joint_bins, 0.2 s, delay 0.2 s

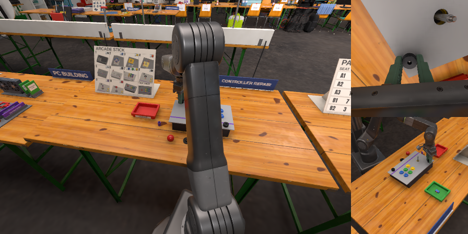R joints -40 41 67 0 72 134, 541 315 77, 0 0 -100, -100 8 0, 25. Torso joints 380. Base. Camera -93 39 569, 67 33 -67, 45 -90 0

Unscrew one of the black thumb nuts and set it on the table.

128 128 128 128 128 47 35 128 128 128 128
